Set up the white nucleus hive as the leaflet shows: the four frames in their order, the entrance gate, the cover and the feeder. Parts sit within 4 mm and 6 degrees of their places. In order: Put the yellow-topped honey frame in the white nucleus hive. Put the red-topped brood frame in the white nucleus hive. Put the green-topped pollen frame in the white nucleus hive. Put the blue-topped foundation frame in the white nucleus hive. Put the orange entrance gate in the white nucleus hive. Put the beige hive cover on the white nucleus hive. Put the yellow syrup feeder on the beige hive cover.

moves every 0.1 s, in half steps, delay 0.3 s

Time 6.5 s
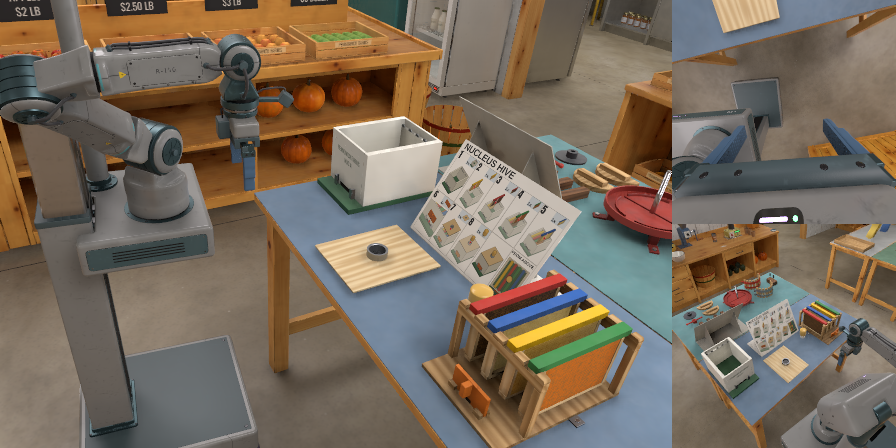C533 R461636500500600500535500406110e377588477

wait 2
R500502500e499494498
Re499486496
Re500480492
Re500476492
Re500472492
Re500470492
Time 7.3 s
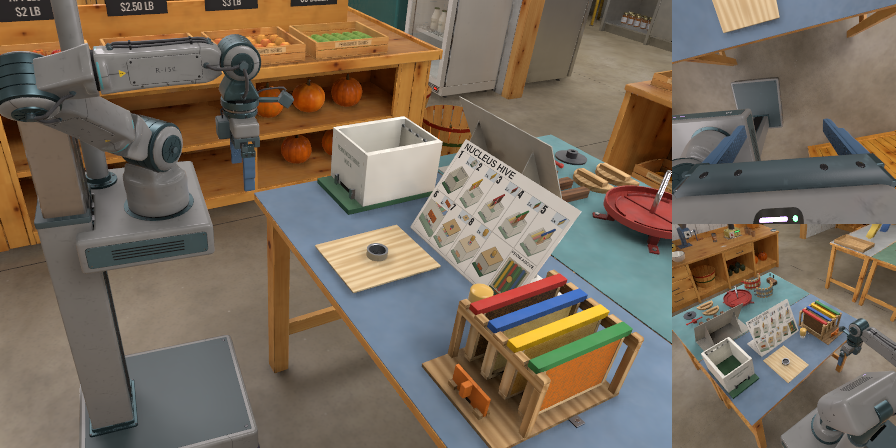C533 R461636500500600500534500406110e377586477

R500500500e501472491
Re502476493
R500498500e500482494
Re501486496
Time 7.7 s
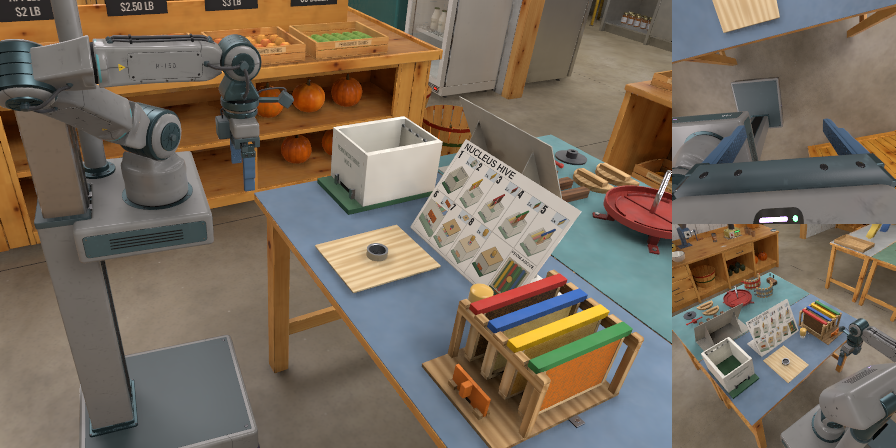C533 R461636500500600500535500406110e377581475

hold
hold
hold
hold
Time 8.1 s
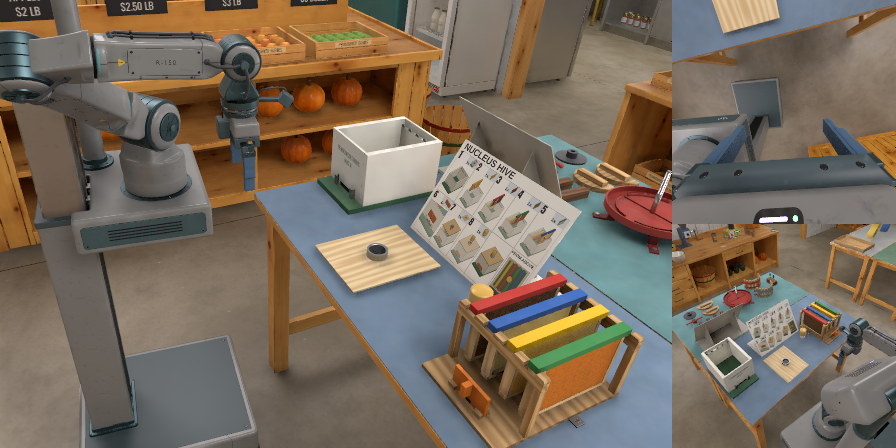C533 R461636500501600500535500406110e377577474

hold
B500500498
B500500492
B500500483
B500500471
R499500498 B500500461
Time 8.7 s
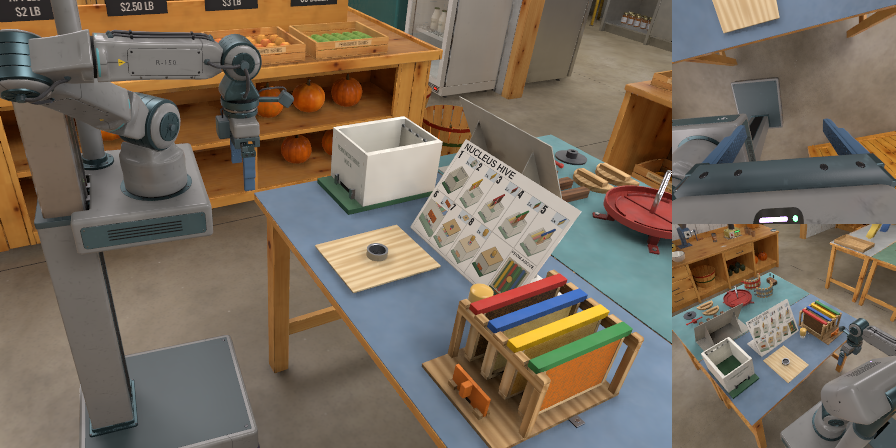C533 R461636500500600500535500406110e377577474

B500500451
B500500443
B500500436
B500500430
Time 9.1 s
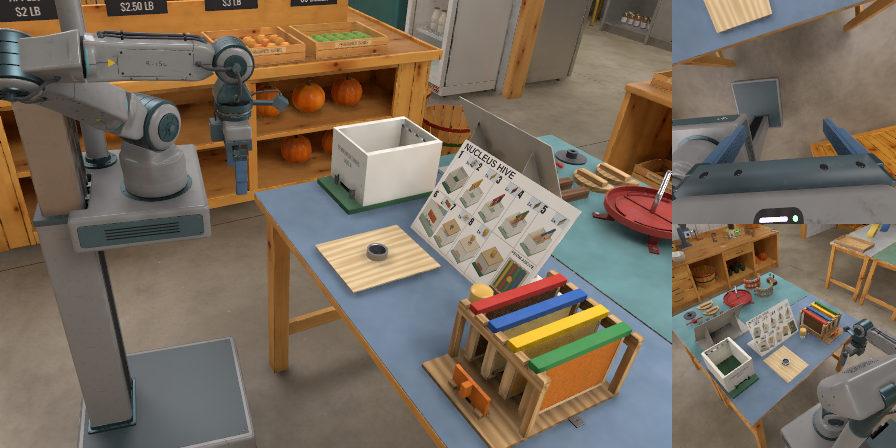C533 R458636495500600500528500404110e372577474

R498500501 B500500424
B500500418
B500500415
B500500412
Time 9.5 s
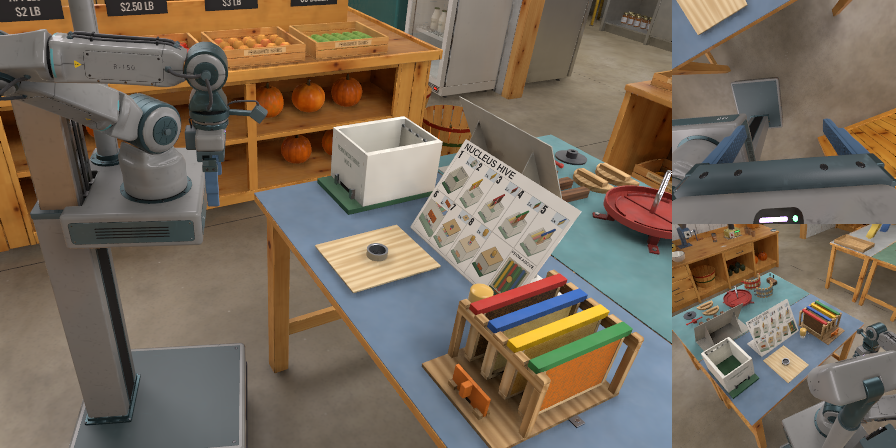C533 R449636484500600500511500401110e360577478

R500500500500502500500 B500500411
B500500411
B500500413
B500500416
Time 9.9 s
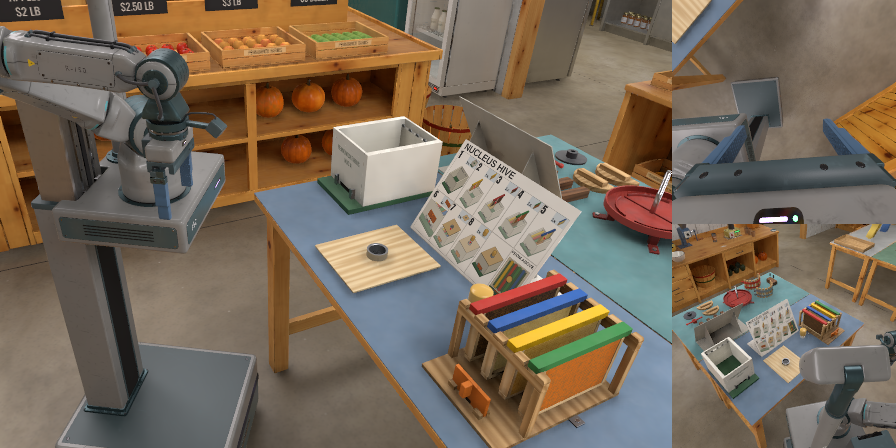C533 R433636471500600500488500401110e346577486

B500500419
B500500424
B500500430
B500500438
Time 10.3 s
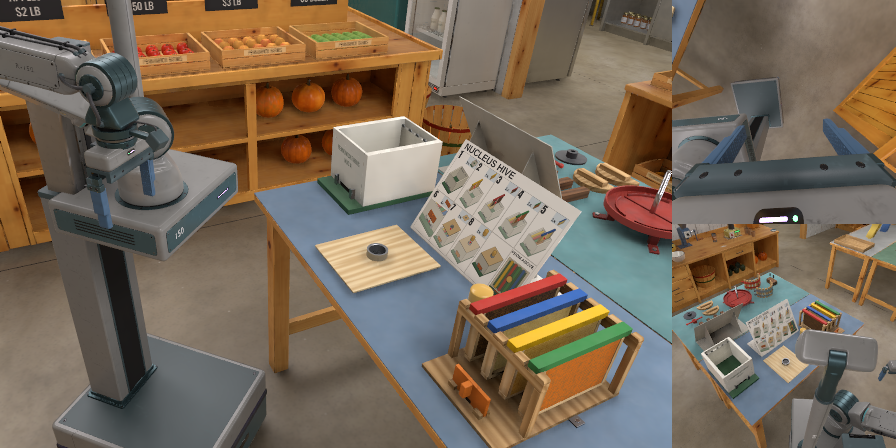C533 R414636462500600500464500407110e333577498

B500500446
B500500455
R502500499 B500500465
R502500499500498500500 B500500475
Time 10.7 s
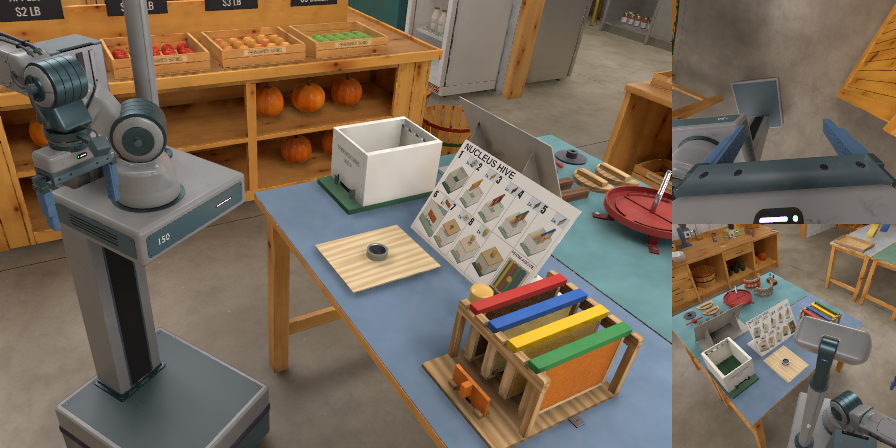C533 R397636458500600500446500416110e325577510

B500500485
B502500495
B509500506
R502500499 B522500516
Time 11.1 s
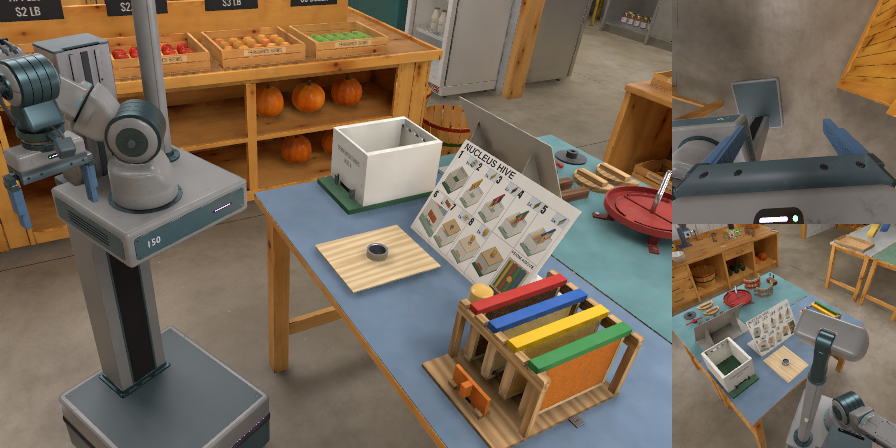C533 R388636458500600500437500422110e322577516

B537501527
B550502535
R506500498 B559502541
B565502542
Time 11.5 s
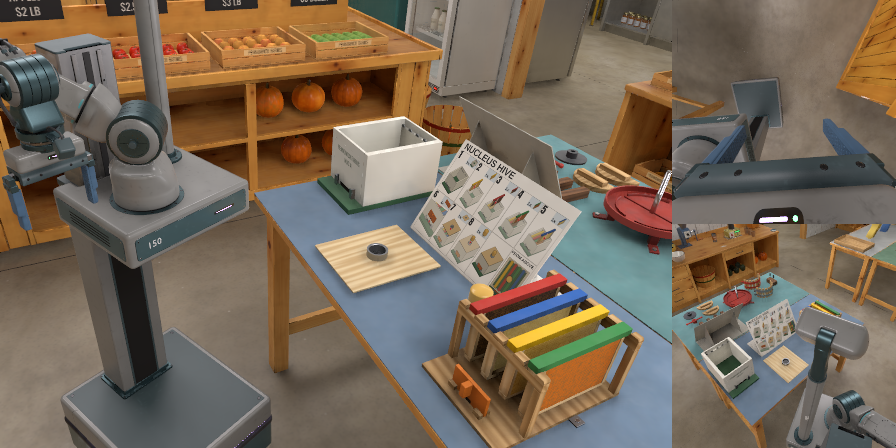C533 R391636456501600499438500421110e325577514

B567503544
B565503545
B559502540
B550502531
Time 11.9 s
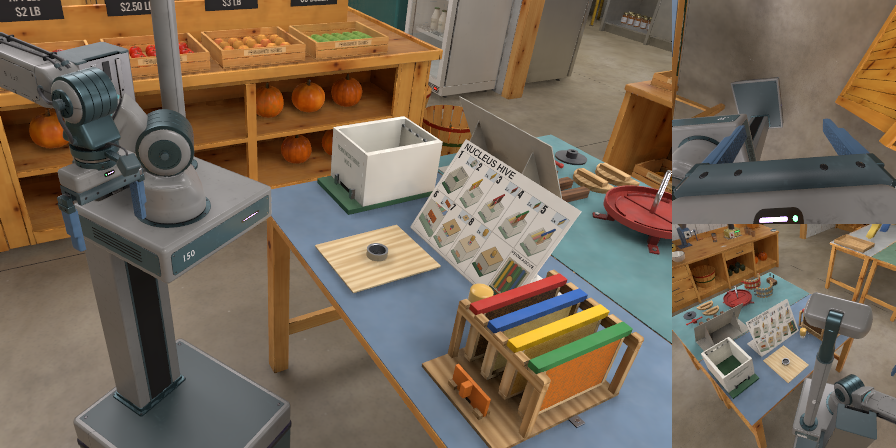C533 R419636443501600500447500415110e346577494

B539501525
B525501517
R496500501
hold
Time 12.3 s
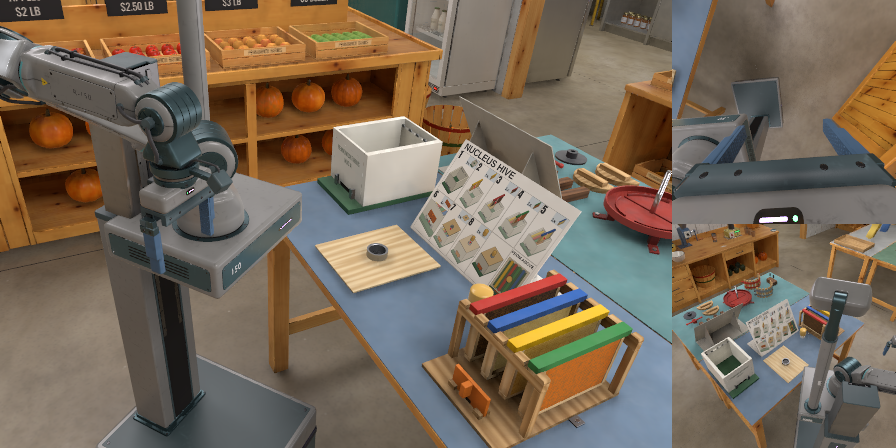C533 R450636433500600500457500410110e372576475

hold
hold
hold
hold
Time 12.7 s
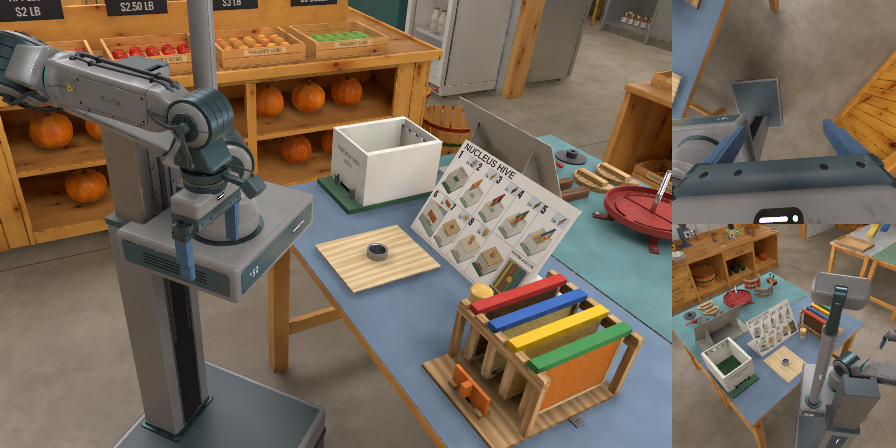C533 R458636431500600500459500409110e379577471

hold
hold
R502496499
R503490497498502501500
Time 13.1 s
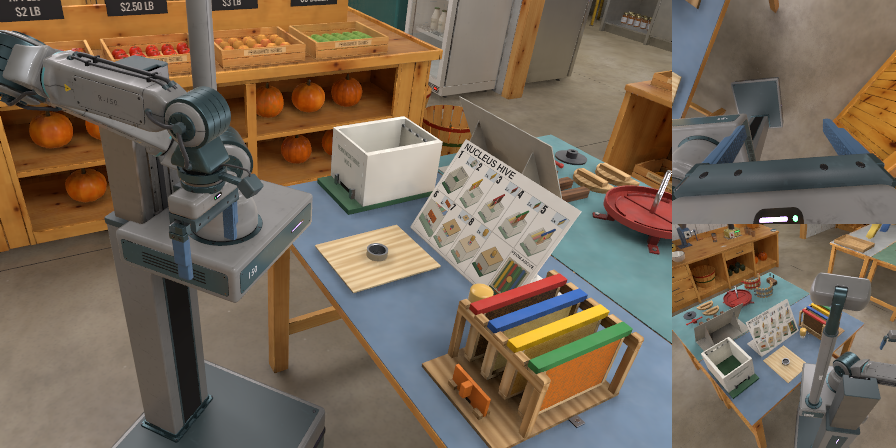C533 R458636431501600500459500409110e379577471

R506484494494502500500e510482512
R510478493492504500500e512474517
R512472492491504499500e517468520
R516466491489504499500e522462523
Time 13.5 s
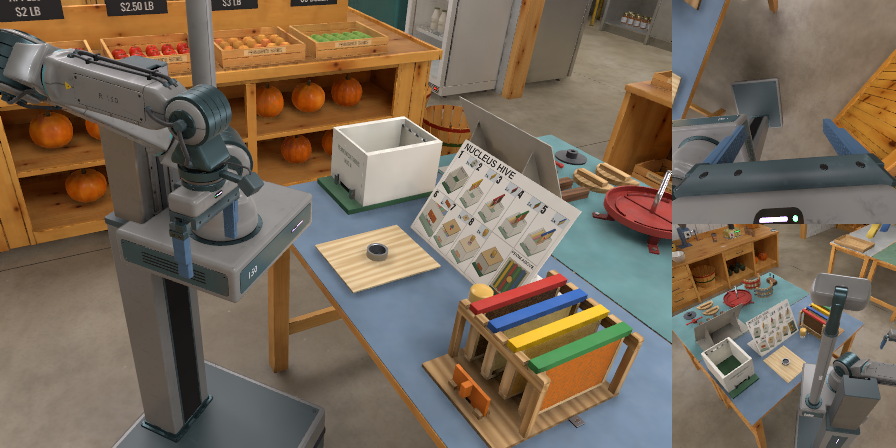C533 R458635431500600499459499409110e379576471

R520460490487504500500e527456527
R526454490485506500500e532452530
R530450489485506498500e537450533
R538448488483504499500e545446537
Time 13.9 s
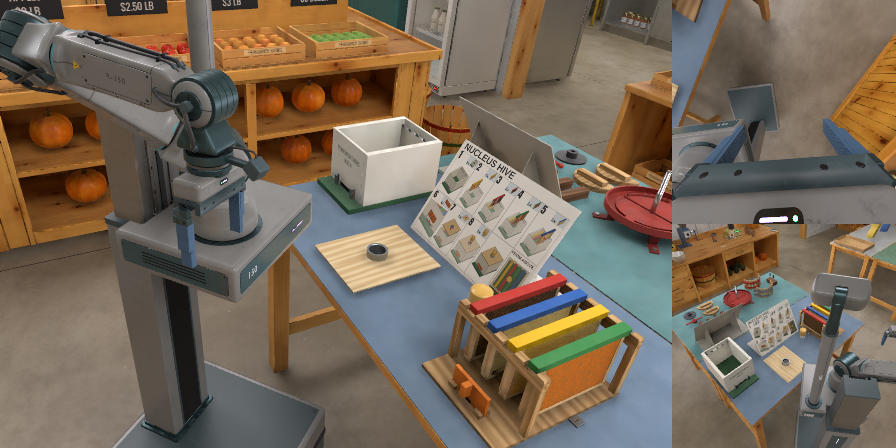C533 R461629429501600492456493410110e382570475

R545446489483504499500e553444538
R554444492481502500500e560442540
R560444492479502500500e567442542
R568448496480502502500e576444544
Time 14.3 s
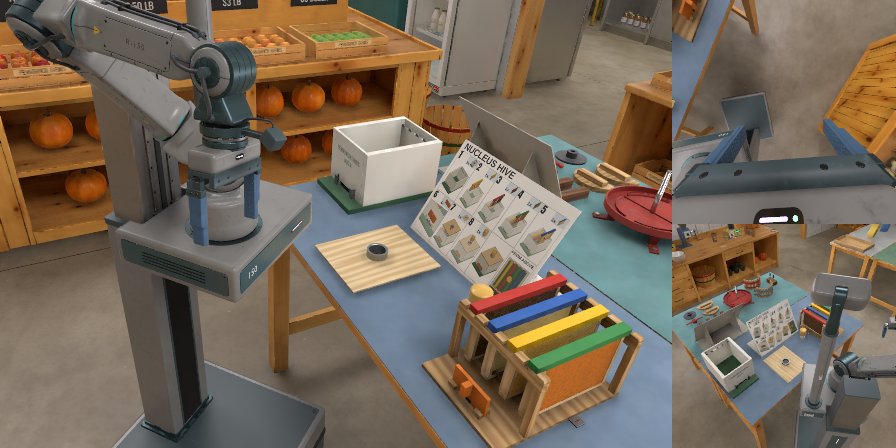C533 R468619427501598481453484413110e390560481

R579452497482500501500e586448541
R589458498482498501500e592450541
R596464500482494501500e600454539
R606474503482492501500e605460537
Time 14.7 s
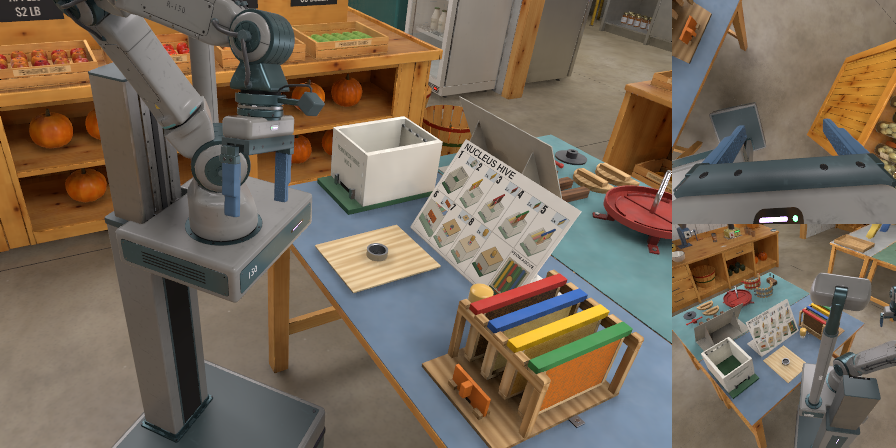C533 R480608425500595468452472417110e404548490

R615482507484490503500e612468533
R624492510489486503500e618476529
R632502514491480505500e622484523
R639514516494474506500e624492517
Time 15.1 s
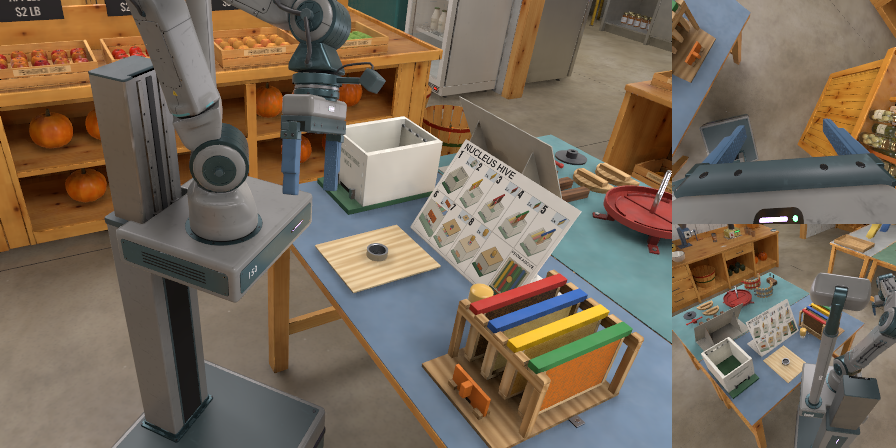C533 R500601426500590456456461419110e424538498

R644528521498470507500
R647542524502466508500
R649554528507462508500e623520492
R647568530511460507500e618528481
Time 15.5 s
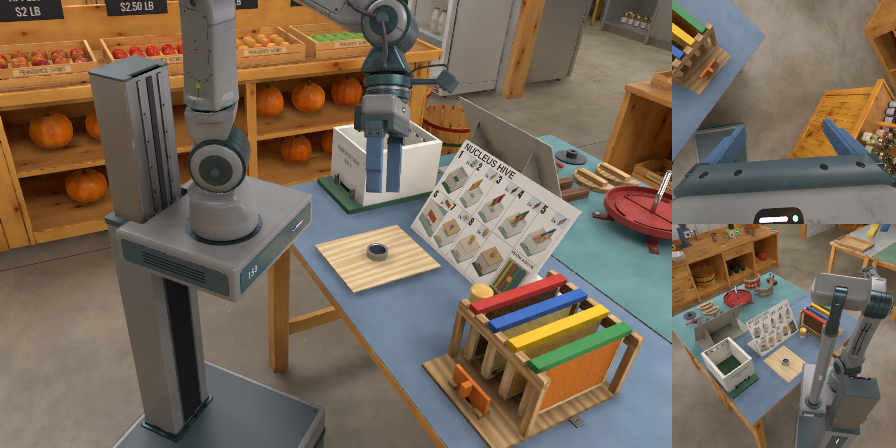C533 R527602429503587451469454416110e449535502

R643580530514460506500e613536472
R637590531516460504500e609542467
R628598534518462503500e601548461
R617602533521464500500
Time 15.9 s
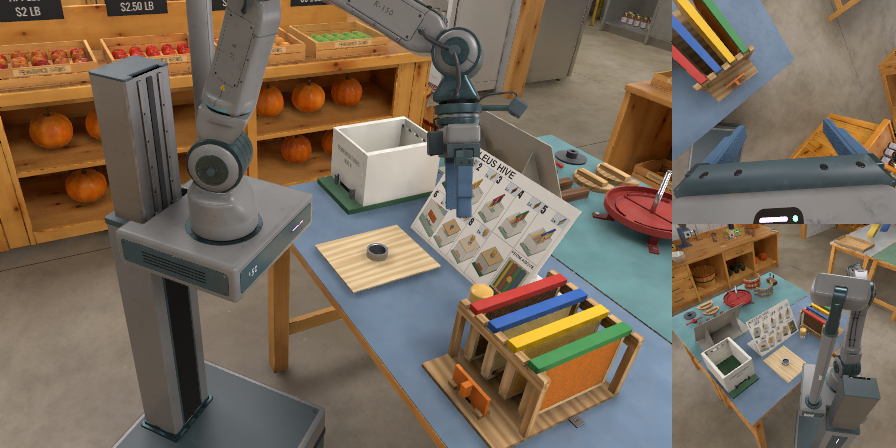C533 R557614435509590458495458409110e474538501

R608602532522468497500
R598600533523470493500
R590598533524474491500
R578590529524476491500
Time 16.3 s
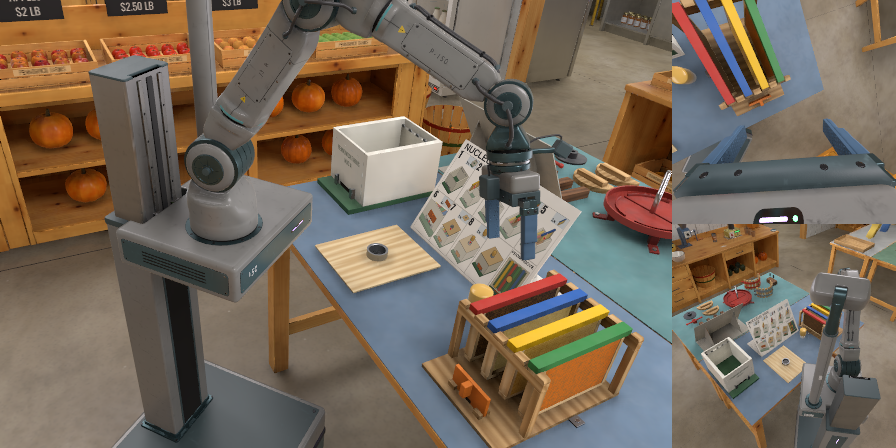C533 R582634441515595473519470406110e496548494

R570584525522480489500
R563576523521482487500
R556566520521486487500
R547558517519488488500
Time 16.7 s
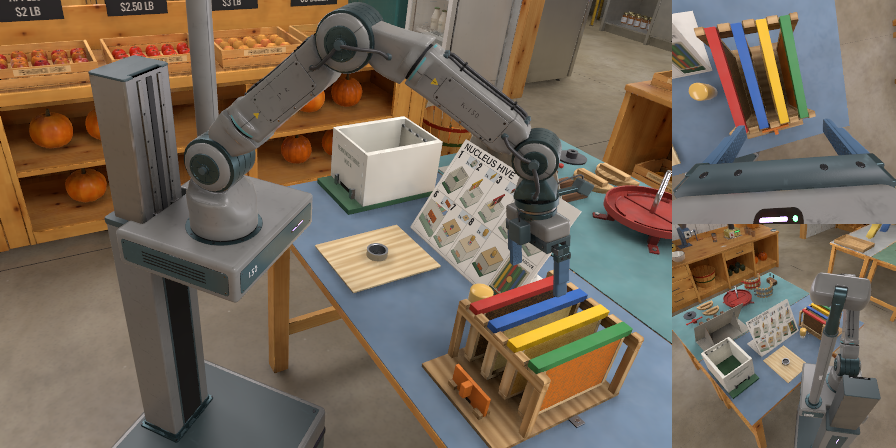C533 R600653448523597492535484407110e510561484

R541550512517490488500
R535542510515492487500
R530534508512496490500
R525528505510498491500
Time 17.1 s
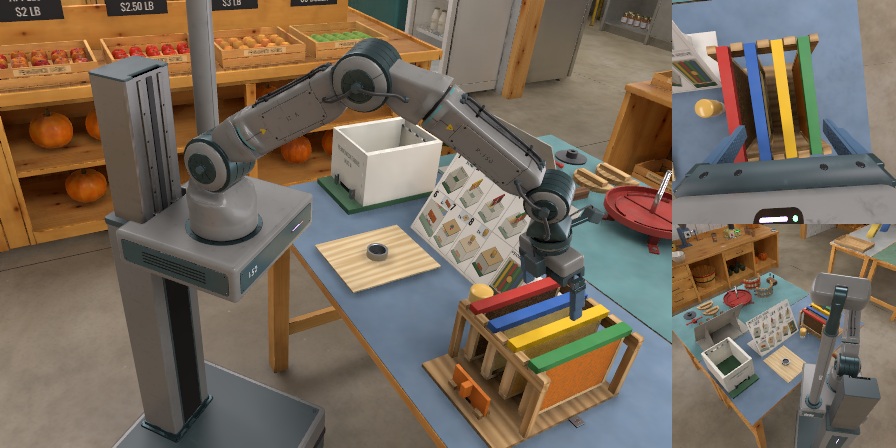C533 R611667452530595508542494410110e517573474

R519522507508496493500
R513516502506498494500
R509508501
R502504499501500498500
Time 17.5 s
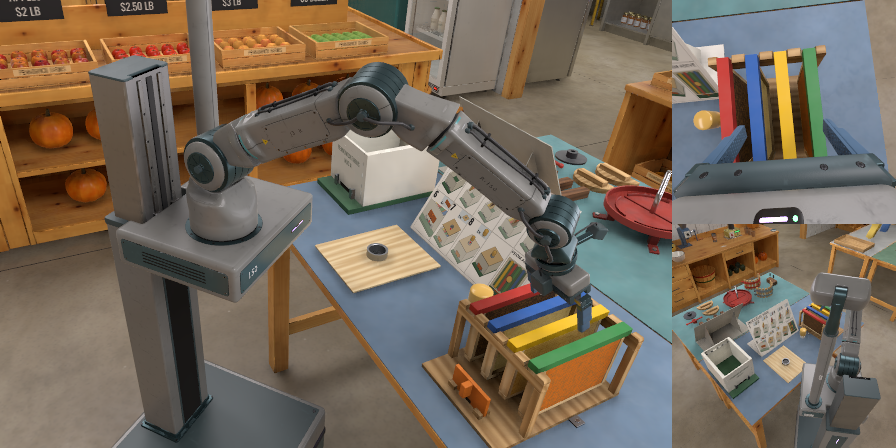C533 R616674453536592517545499411110e520581468

hold
hold
hold
hold
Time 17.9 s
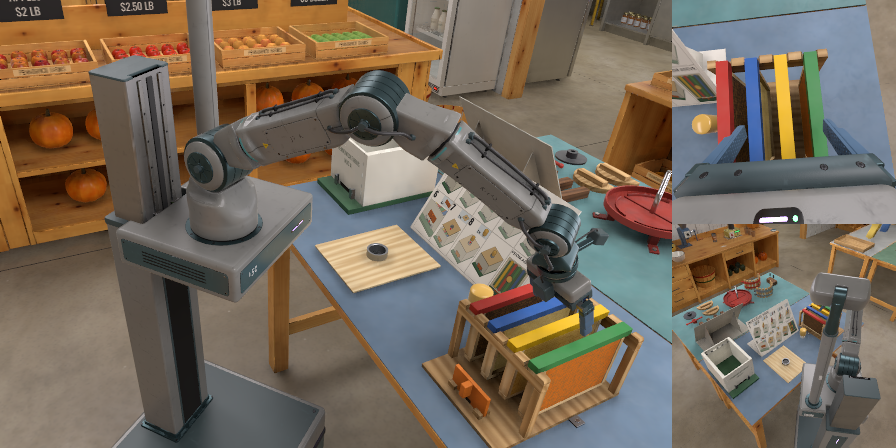C533 R618676454538591519546500411110e520584466

R500500500500500500460
R500500500500500500460
R500500500500500500460
R500500500500500500472
hold
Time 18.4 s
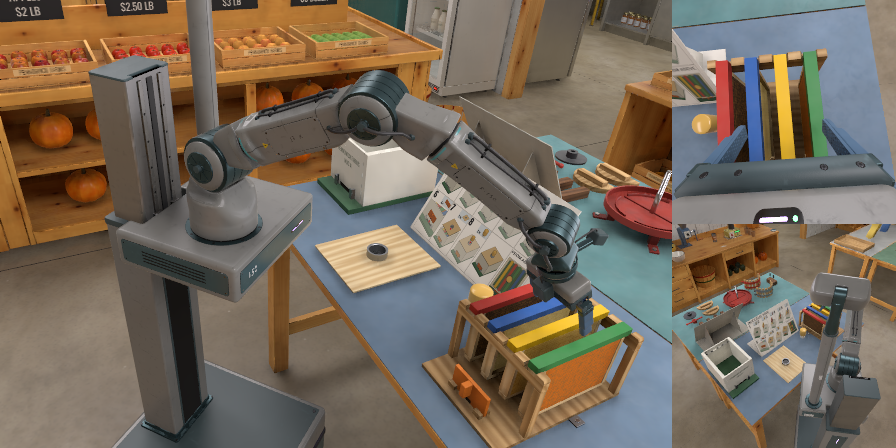C533 R618676453538591519546500411093e520583465

hold
R500504500
R505516503
R510528505
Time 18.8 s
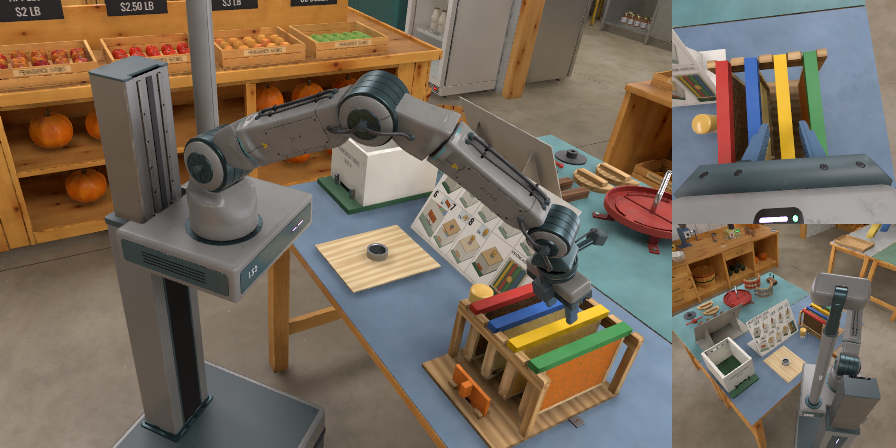C533 R618676453538591519546500411042e520584465

R510538505
R507540504e518526503
R502540501
R501534502
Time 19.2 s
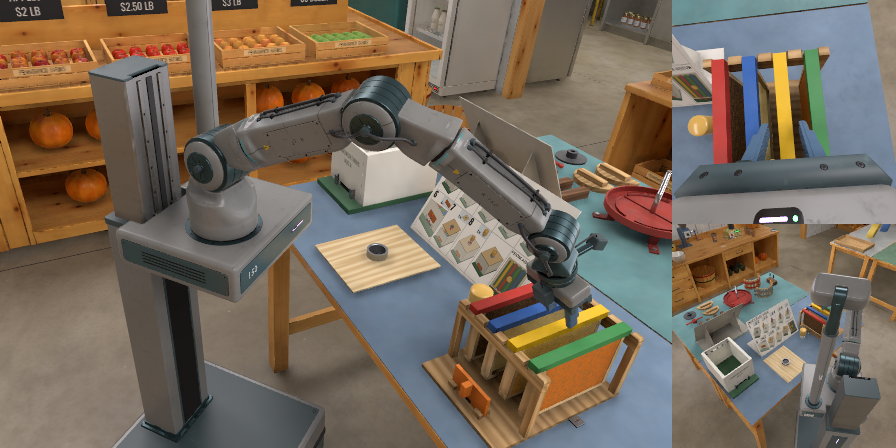C533 R619679454538591519546500411042e522586465

R500520500
hold
hold
R498500501
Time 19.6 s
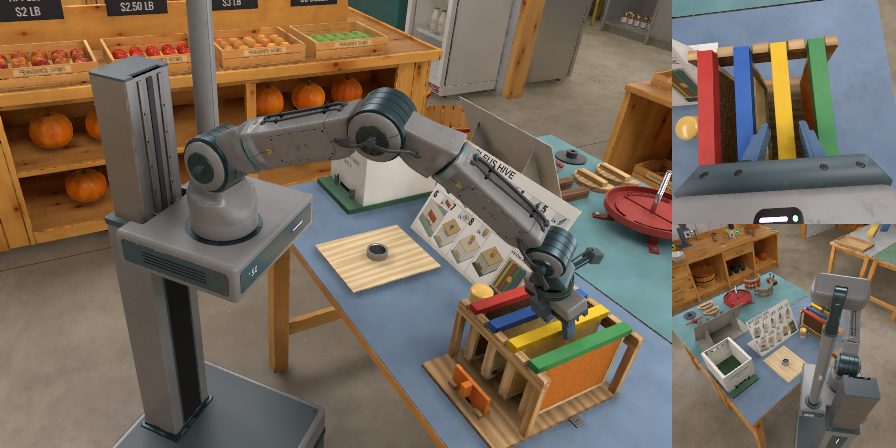C533 R620687455538591519546500411042e524590465

R498500501500500500460
R500500500500500500460
R500500500500500500465
R501500502
hold
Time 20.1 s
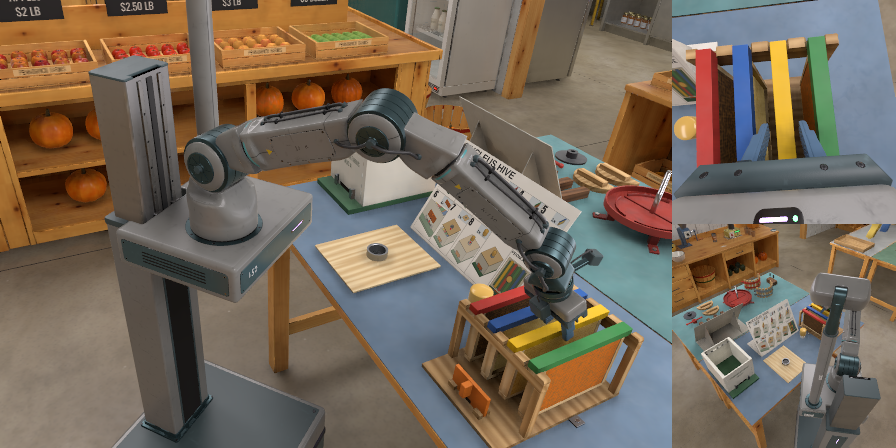C533 R620687455538591519546500411034e524591465

R501484502
R501462502
R501428502
R500402500
R499384498
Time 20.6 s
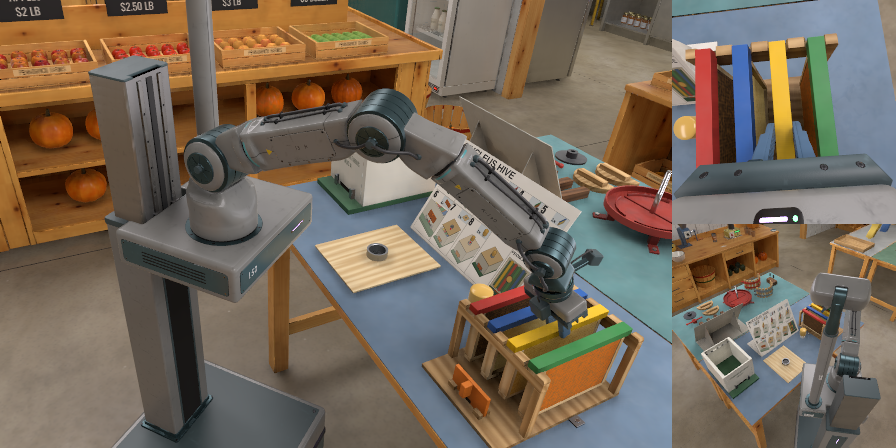C533 R620687454538591519546500411024e524590465

R500378500
R496374507
R491380517
R482396543
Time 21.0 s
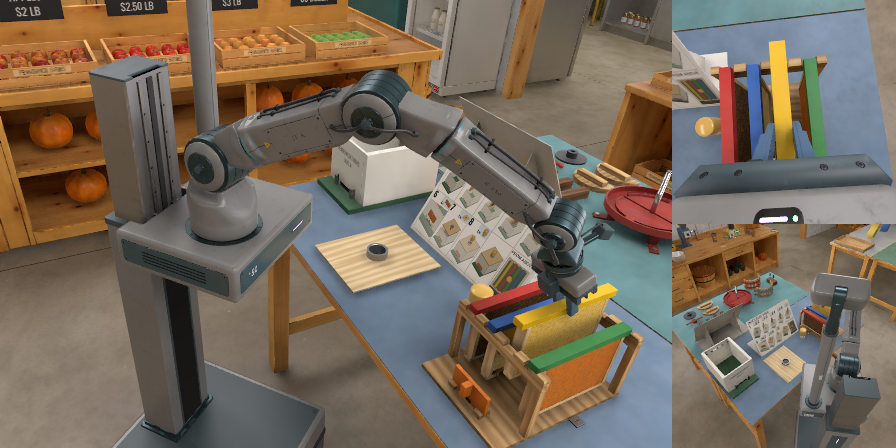C533 R620671455537591519546500411024e521582468

R471416569
R464444595
R459466605500498500500
R457486611
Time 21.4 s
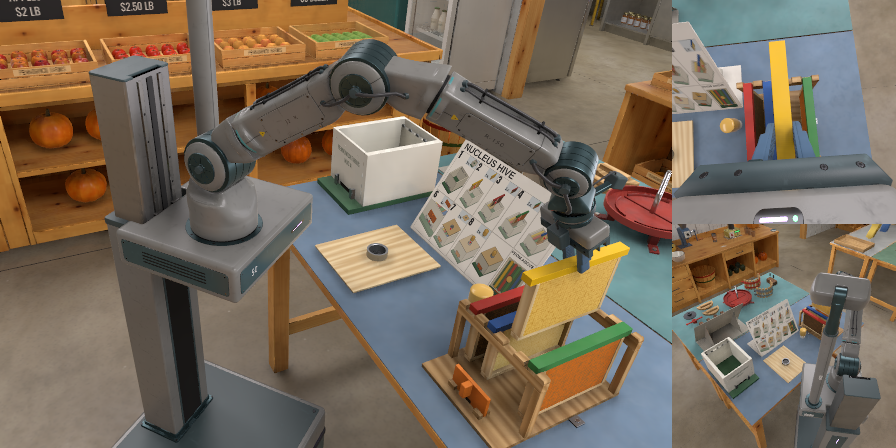C533 R618647458537591519545500411024e515571473

R457492611
R455494612
R454494610
R454496610
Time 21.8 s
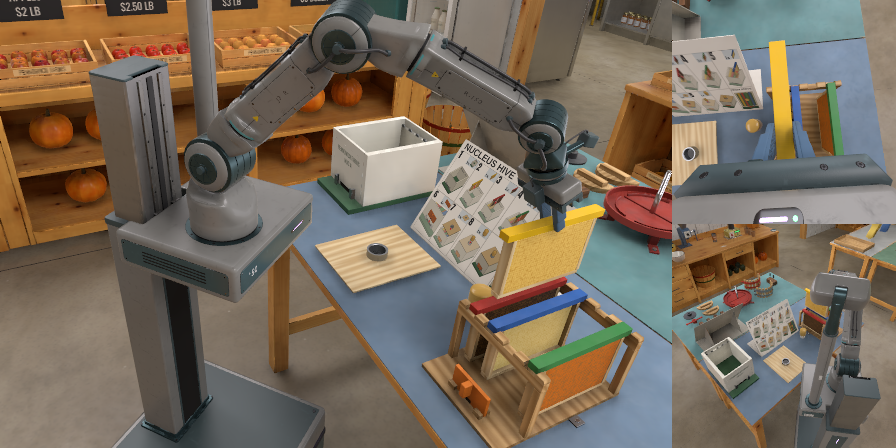C533 R610640478538591519546499411024e506558483

R454496610
R454494610
R454494610
R456494610
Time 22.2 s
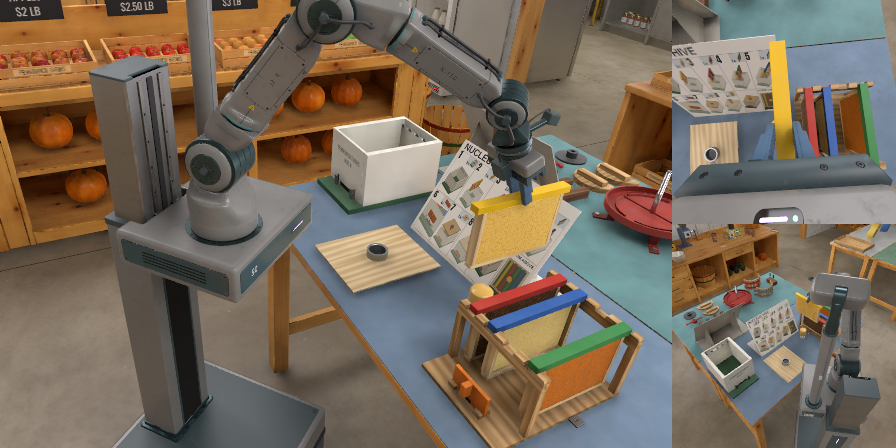C533 R601640501538591519546500411024e499550493

R457496611501500502500
R457494611
R455494612
R454494610
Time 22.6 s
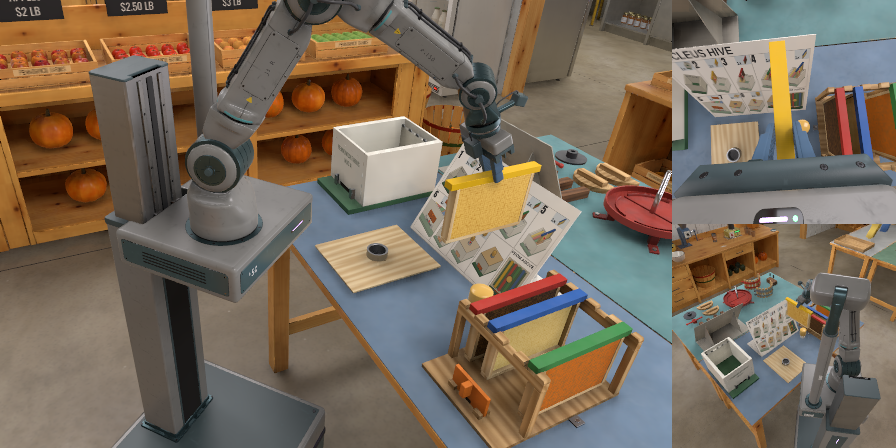C533 R592640523538591519546500411024e493546503

R454496610
R456496610
R454496610
R456494610
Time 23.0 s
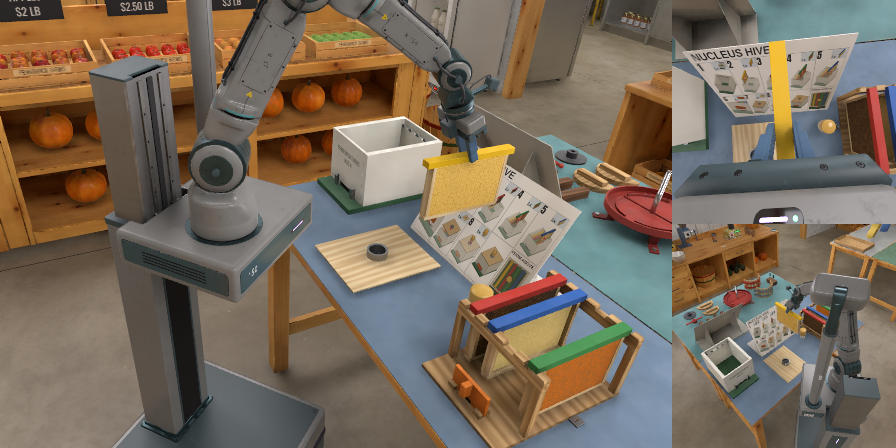C533 R583640546537591519546500411024e488543512

R454494610
R457494611
R457496611
R459496611e492510557
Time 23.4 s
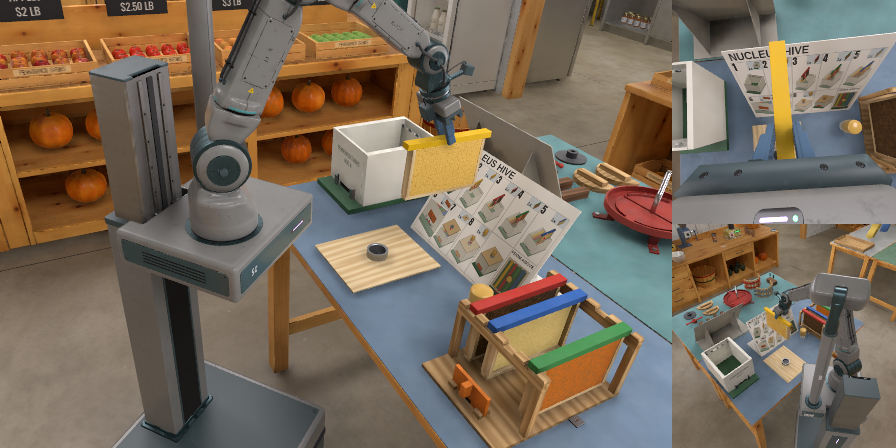C533 R574639568537591519546500411024e485543521

R459496611
R459496613
R461498612
R463498612
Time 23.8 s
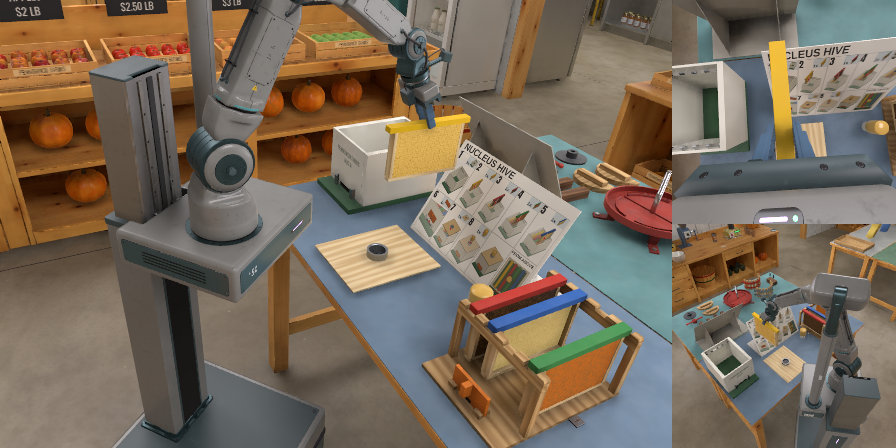C533 R566639591537591520546500411024e484544531

R463498612
R463498612
R465498613
R465498613
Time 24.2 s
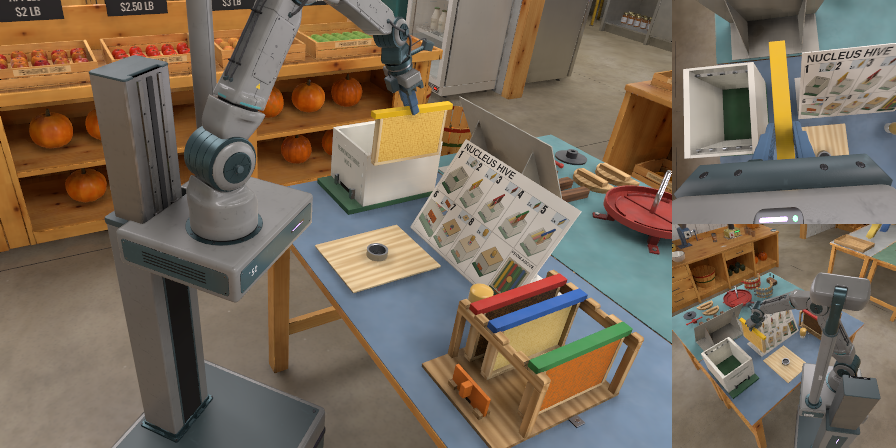C533 R558640614537591520546500411024e483549543

R466498615
R468500614
R470500614
R471500609
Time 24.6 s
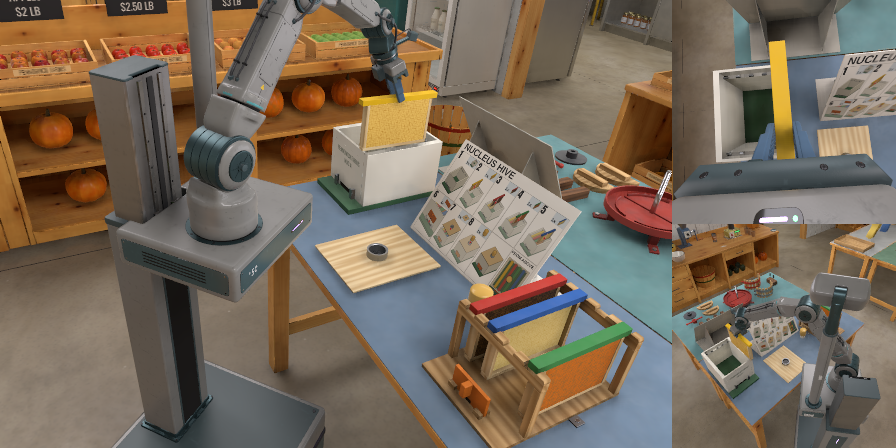C533 R551640637537591520546500411024e483556557

R474498606
R478498586
R486498563
R493496531
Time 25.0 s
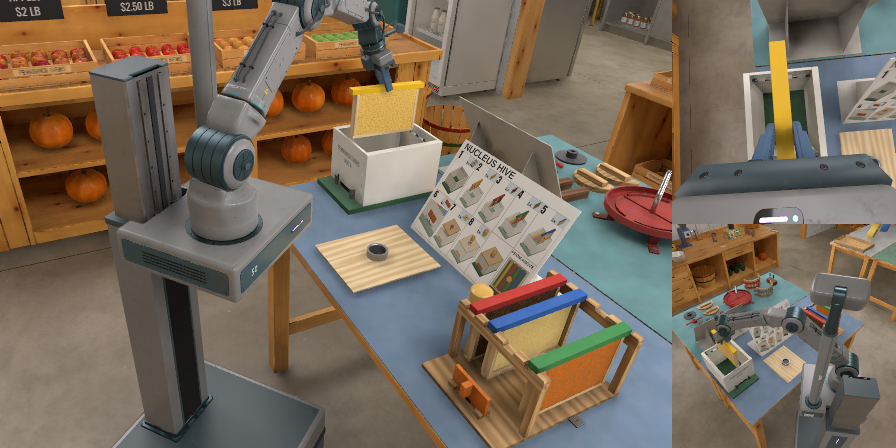C533 R545641660537591519546500411024e484569572

R495494512
hold
R500494500
hold
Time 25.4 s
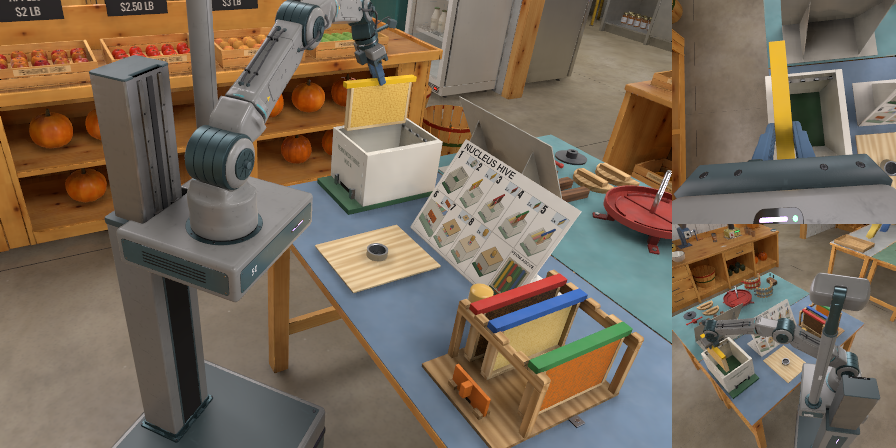C533 R541642674537591520546501411024e484581582

R499494498
hold
hold
hold
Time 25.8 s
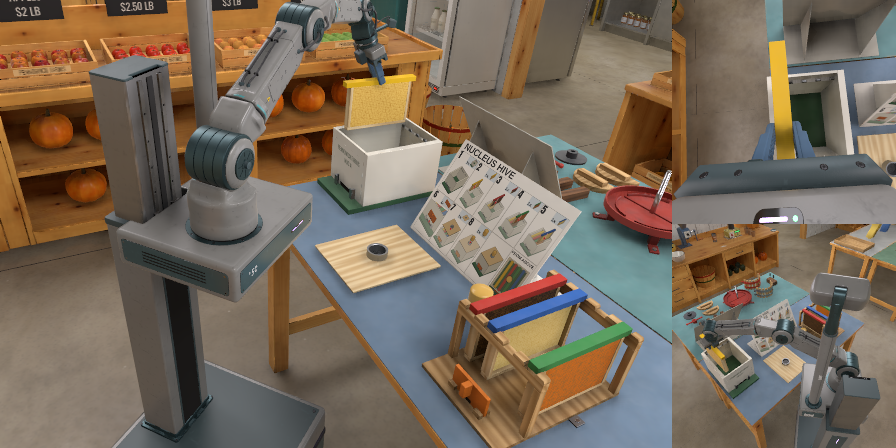C533 R541642674537591520546501411024e484582582

hold
R498494499
hold
R498492499
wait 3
R502512499501502498500
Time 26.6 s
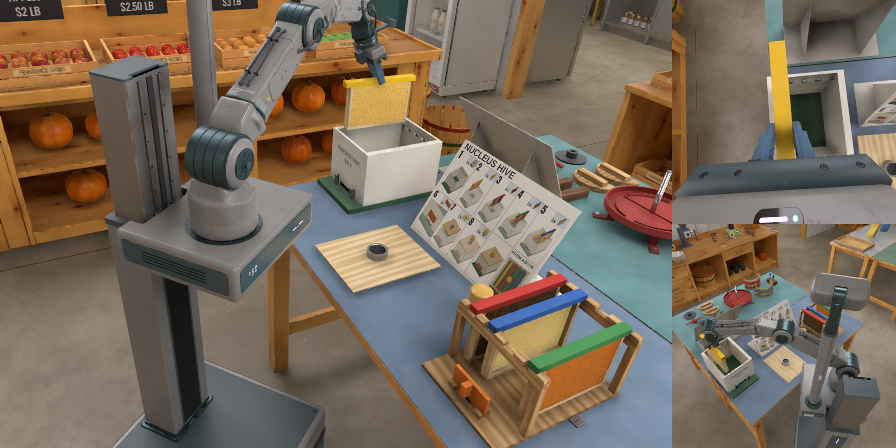C533 R541641674537591520546501411024e484582582

R506534500501502496500
R506560498
R503576497
R499588496
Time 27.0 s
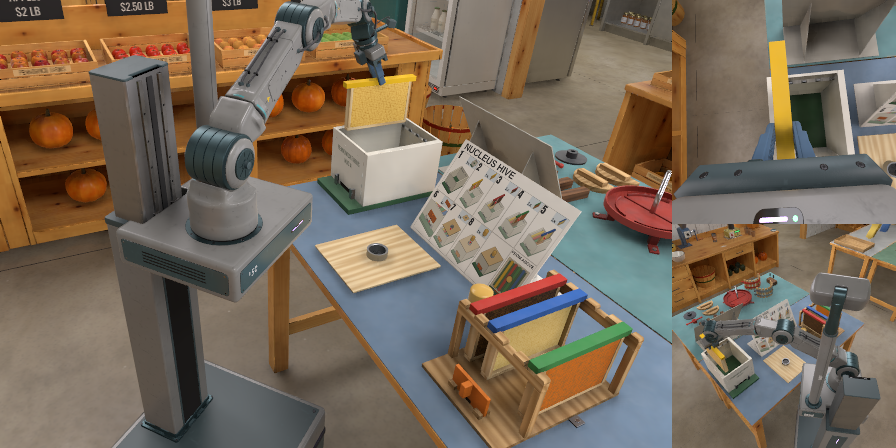C533 R541643674538590520546501411024e484582582

R499590496
R498584499
R498576499
R498554499
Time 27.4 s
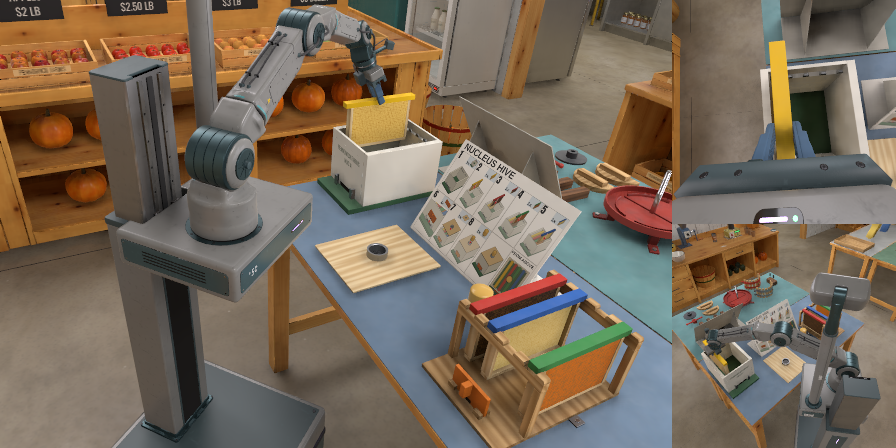C533 R542660674539590520546500411024e484585584

R498534499
R499512498
hold
R499496498
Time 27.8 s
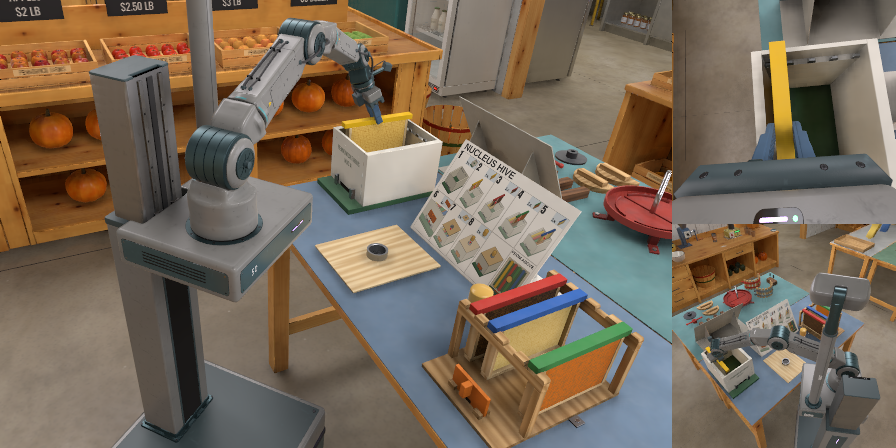C533 R542674674539590520546500411024e485591587

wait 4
R498504501
R498516501
R498524501
R498524499
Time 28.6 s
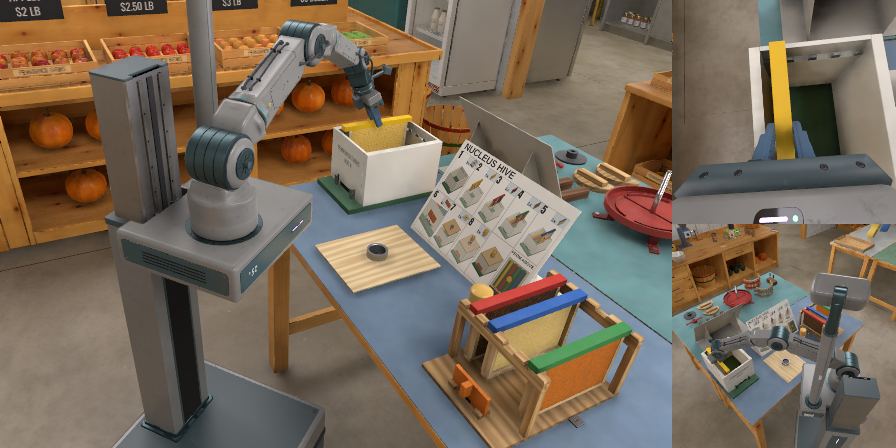C533 R542676674539590520546500411024e485593588

R498524499
R499520498
R499510498
R499500498
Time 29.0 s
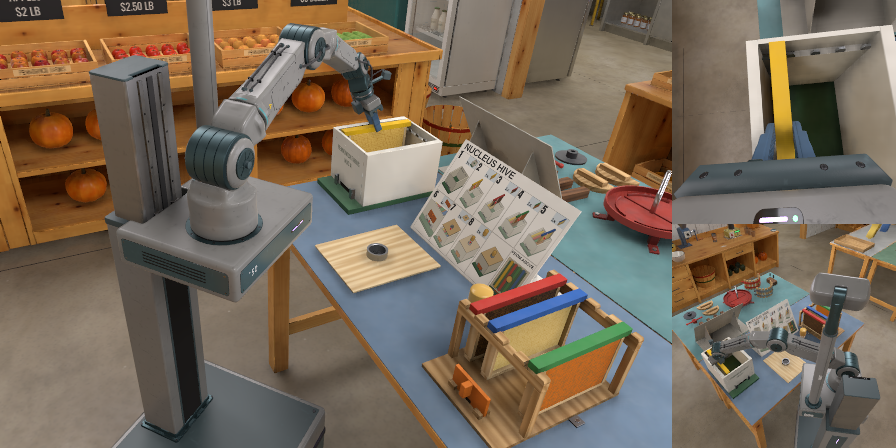C533 R542681675539590520546500411024e485595589

R499498498
hold
hold
R499502498500500500510
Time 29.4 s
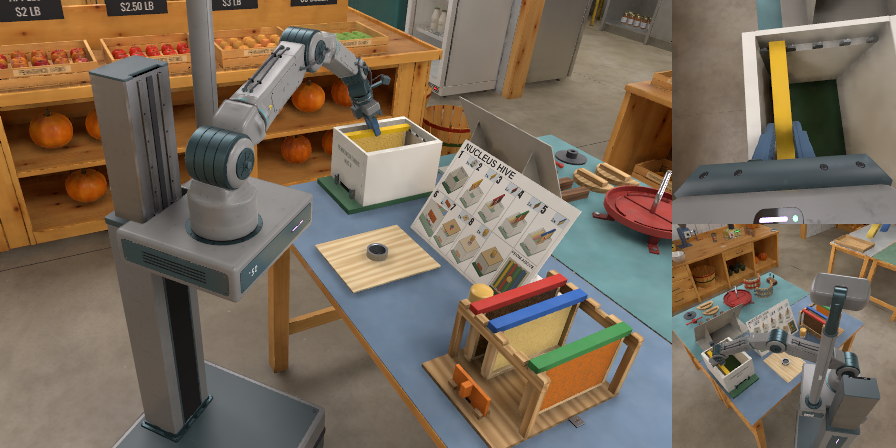C533 R542684675539590520546500411024e485597589

R499502498500500500506
hold
R500500500
R500488500
R500466500
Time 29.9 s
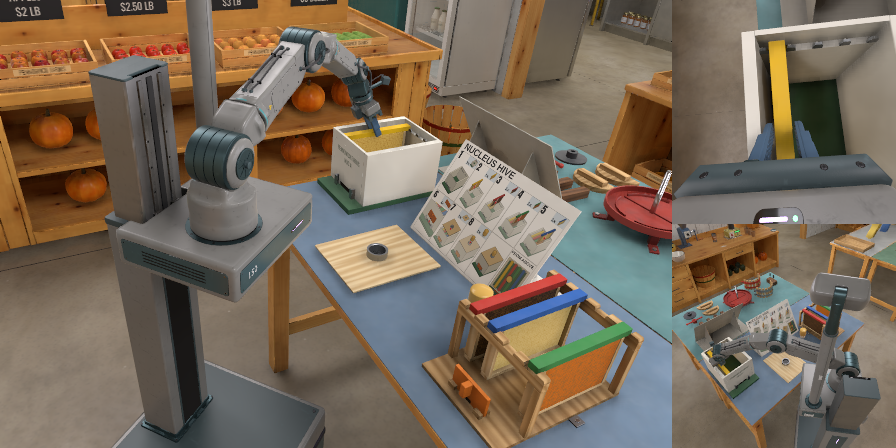C533 R542684674539590520546500411030e485597589

R503442489
R508424472
R517434445
R527462417
